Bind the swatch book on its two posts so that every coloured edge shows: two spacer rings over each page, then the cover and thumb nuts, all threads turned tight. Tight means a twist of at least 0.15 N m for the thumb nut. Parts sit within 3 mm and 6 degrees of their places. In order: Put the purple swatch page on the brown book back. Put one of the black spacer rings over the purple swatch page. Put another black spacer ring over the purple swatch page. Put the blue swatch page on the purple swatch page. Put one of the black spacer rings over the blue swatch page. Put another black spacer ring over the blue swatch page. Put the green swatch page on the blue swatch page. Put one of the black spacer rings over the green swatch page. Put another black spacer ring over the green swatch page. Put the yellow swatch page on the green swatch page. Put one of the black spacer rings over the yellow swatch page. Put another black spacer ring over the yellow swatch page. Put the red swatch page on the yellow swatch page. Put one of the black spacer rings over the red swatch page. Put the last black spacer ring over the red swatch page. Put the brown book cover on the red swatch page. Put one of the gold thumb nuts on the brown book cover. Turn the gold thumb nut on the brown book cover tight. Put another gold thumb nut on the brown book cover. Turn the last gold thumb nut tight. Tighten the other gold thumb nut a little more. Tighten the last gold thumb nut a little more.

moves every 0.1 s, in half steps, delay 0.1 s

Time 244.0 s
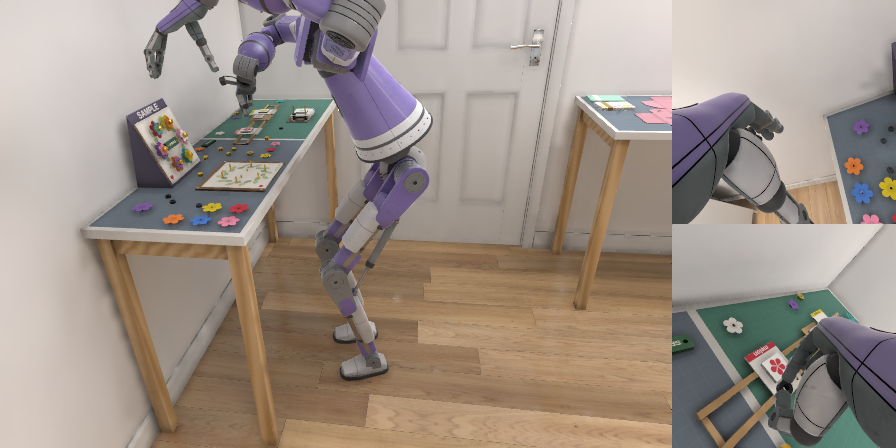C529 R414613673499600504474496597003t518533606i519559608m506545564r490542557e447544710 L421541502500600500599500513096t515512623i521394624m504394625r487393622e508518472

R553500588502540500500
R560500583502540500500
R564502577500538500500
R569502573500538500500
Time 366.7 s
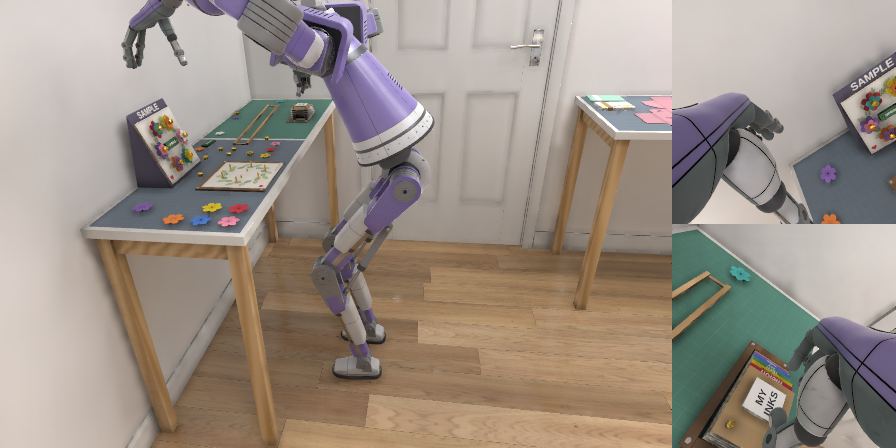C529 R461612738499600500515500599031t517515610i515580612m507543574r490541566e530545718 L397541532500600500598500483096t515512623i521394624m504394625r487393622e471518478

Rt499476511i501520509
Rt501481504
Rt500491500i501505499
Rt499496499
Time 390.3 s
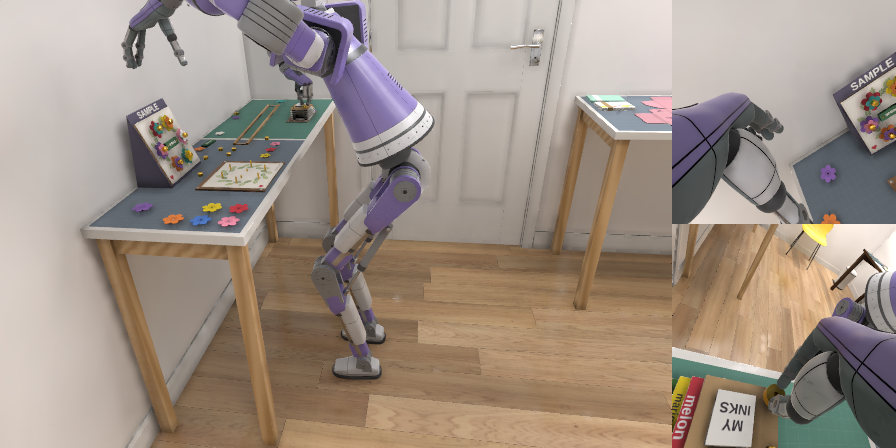C529 R464616726500600500584500445003t515534624i516560625m506544574r490540566e508546723 L397541532500600500598500483096t515512623i521394624m504394625r487393622e471518478

R500506502500604500500t500499500
R502506502500610500500t501499500
R500506502500612500500
R500506502498612500500t502499500e572498483
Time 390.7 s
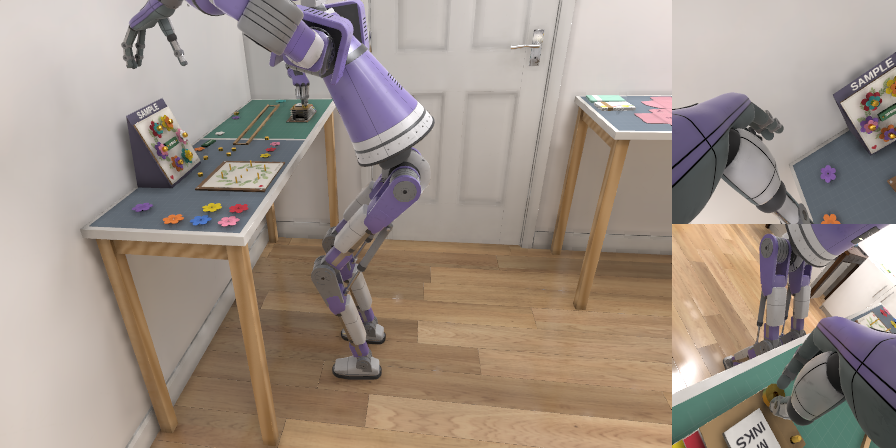C529 R464616726500600501526501403003t514534624i516560625m506544574r490540566e514545723 L397541532500600500598500483096t515512623i521394624m504394625r487393622e471518478

R502504502498610500500
R502504502500612500500e588500469
R502506502500610500500t503499501
R502504502500612502500
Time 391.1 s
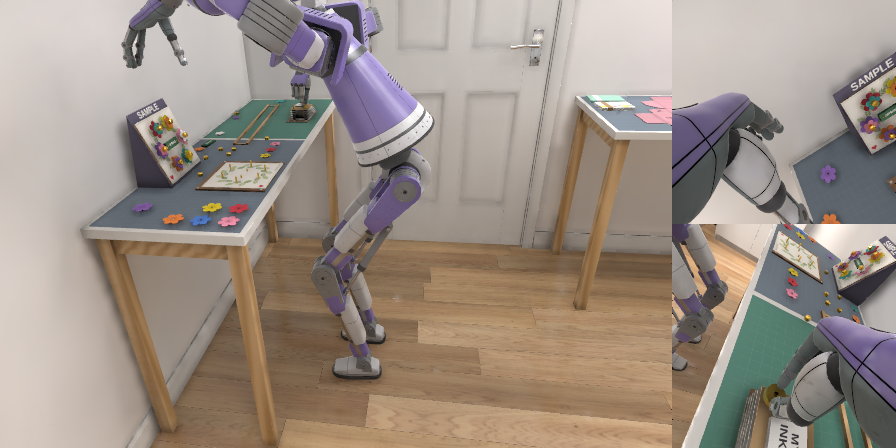C529 R464616726501600501450501413003t514533624i516560625m506544574r490540566e530544718 L397541532500600500598500483096t515512623i521394624m504394625r487393622e471518478

R502504502500610502500
R502506500500606502500
R502504500498592502500e541460468
R504504500498570502500t503500500
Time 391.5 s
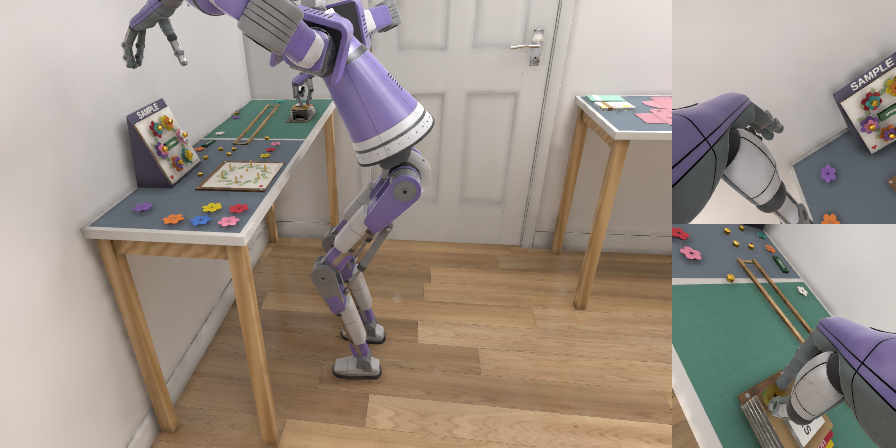C529 R464616727501600501404501472004t515533624i516560625m506544574r490540566e545539709 L397541532500600500598500483096t515512623i521394624m504394625r487393622e471518478

R502506500500560502500
R502506500500556500500e478426500
R502506498498548500500e476440504
R500504496498540502500
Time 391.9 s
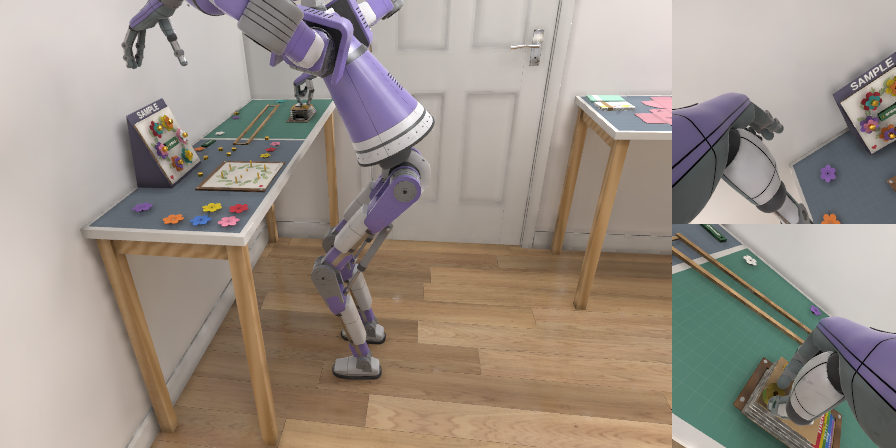C529 R464616727501600500401501514003t516533624i515561625m506544574r490540566e546527707 L397541532500600500598500483096t515512623i521394624m504394625r487393622e471518478

R500504496498538502500
R500504498500540500500t501500500
R500504498500540500500
R500506498500548500500i500499500
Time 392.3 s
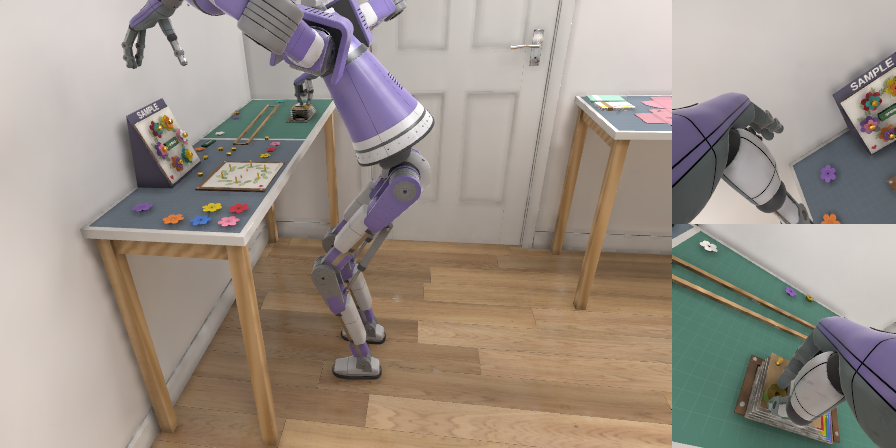C529 R464616727500600500408500540004t515533624i515561625m506544574r490540566e548528706 L397541532500600500598500483096t515512623i521394624m504394625r487393622e471518478

R500506498498576498500
R500506500500600498500
R500506500502610500500i500498500
R502506500502612500500t502501501
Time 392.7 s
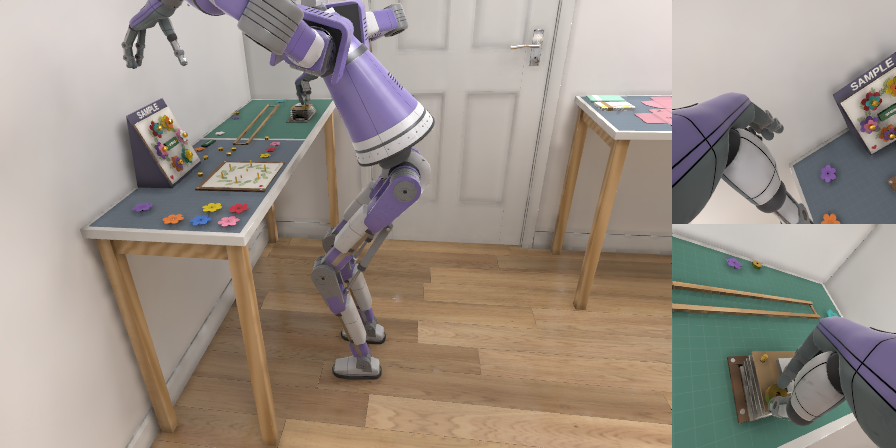C529 R464617727500600499436501577004t515533624i515561626m506544574r490540566e551542705 L397541532500600500598500483096t515512623i521394624m504394625r487393622e471518478

R502506500500610500500
R502502500500592498500i500498500e411522547
R502492500500556498500
R500488500
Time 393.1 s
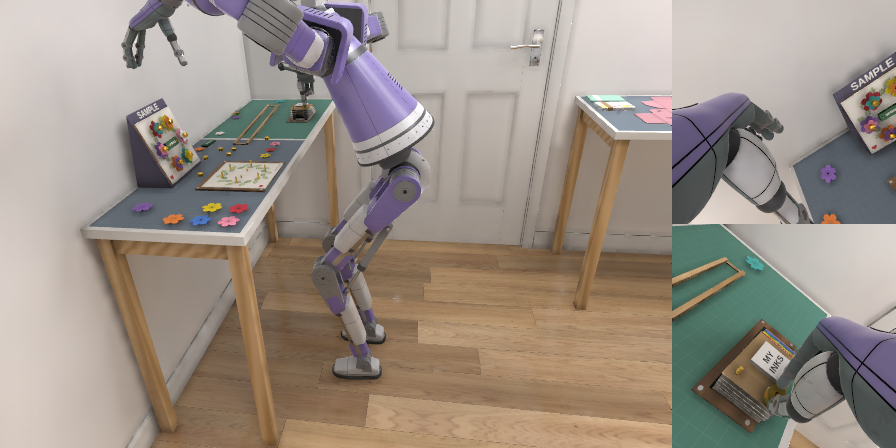C529 R464616727499600500511500599003t515533625i515561626m506544574r490540566e535549716 L397541532500600500598500483096t515512623i521394624m504394625r487393622e471518478

hold
Rt499500499i500500499
R500500500i500501499
Ri500501500
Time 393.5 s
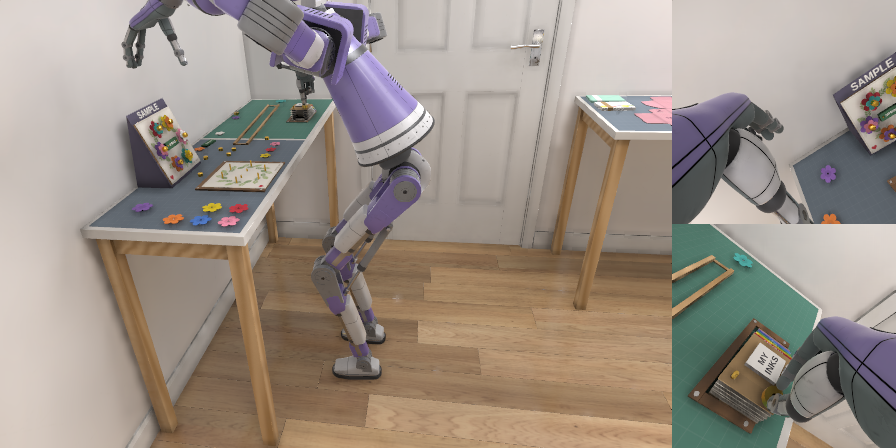C529 R464615727500600500514500599002t516534625i516559625m506544574r490540566e533549716 L397541532500600500598500483096t515512623i521394624m504394625r487393622e471518478

R500500500500484500500t499499500
R500500500500446500500
R500500500500410500500
R500500500500396500500e592480441
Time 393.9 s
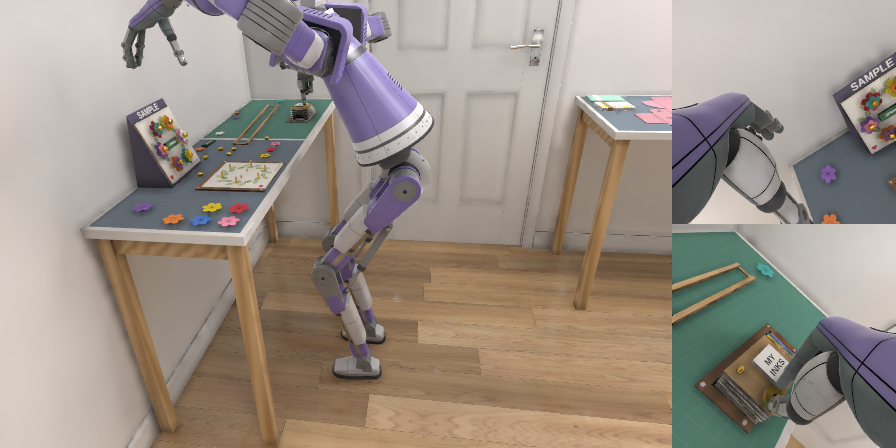C529 R464615727500600500489500599003t515534624i516560626m506544574r490540566e538549714 L397541532500600500598500483096t515512623i521394624m504394625r487393622e471518478

R500500500500394502500
R500500500500392502500
R502498500500402502500e518428480
R500496502500428504500
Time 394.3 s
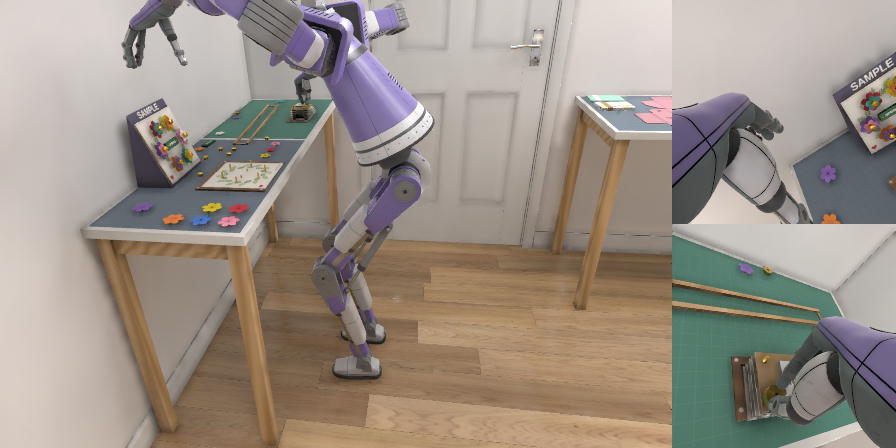C529 R464615726501600499429501571003t515533624i516560626m506544574r490540566e552541704 L397541532500600500598500483096t515512623i521394624m504394625r487393622e471518478

R500498502500450504500
R500500500500458502500e471444511
R500500500500460500500e464448514
R500500502500460500500e475472511
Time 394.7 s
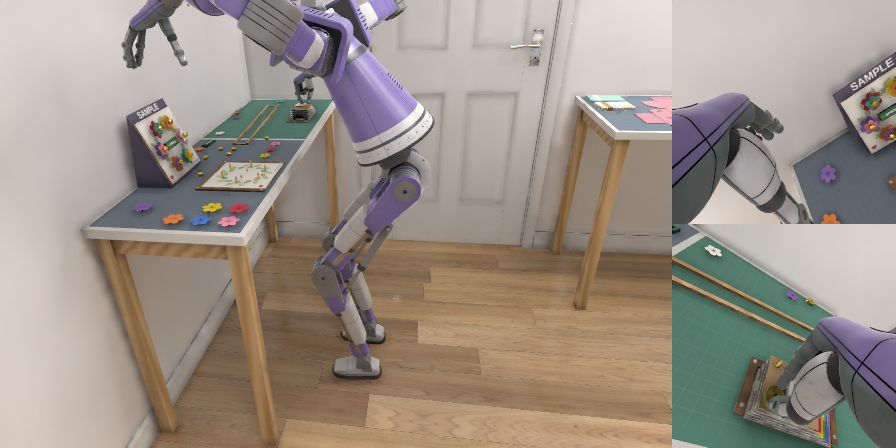C529 R464615726500600500405500531003t515533624i516560626m506544574r490540566e549528705 L397541532500600500598500483096t515512623i521394624m504394625r487393622e471518478

R500500504500458500500
R498500502500454500500
R498500498500450500500
R498500498500450500500
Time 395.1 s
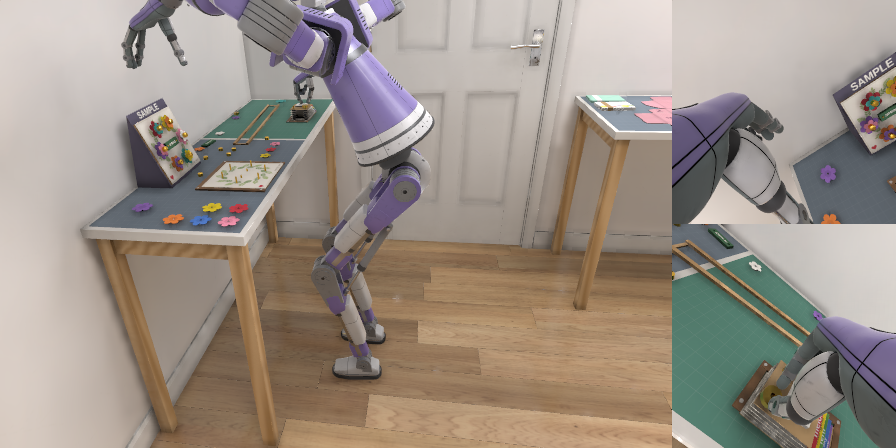C529 R464615727501600500400501501003t515533624i516560626m506544574r490540566e547529706 L397541532500600500598500483096t515512623i521394624m504394625r487393622e471518478

R498500498500436500500
R500500498500414500500
R500500500500398500500
R498500500500394500500
